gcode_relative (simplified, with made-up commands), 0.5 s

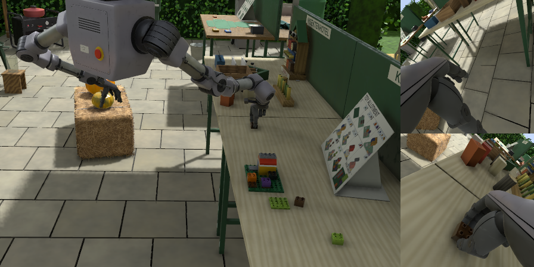R 683 -188 21, 0 -1 -100, 70 71 0, 25, tips 14 26 124, 22 67 126, 5 67 125, -12 41 57, -27 38 53. L 344 484 25, 0 0 -100, -100 0 0, 96, tips 15 12 123, 26 -105 124, 5 -106 125, -16 -106 122, -40 -102 103. Base. Camera -955 -1280 819, 69 60 -40, 67 -74 4

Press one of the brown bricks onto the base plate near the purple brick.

T1 G91 G1 X-1.0 Y-1.1 Z16.9 A0.0 B0.0 C0.0 S10.7
T1 M100 (ring) -0.2 1.3 -1.0
T1 M100 (little) -0.2 0.8 -1.7
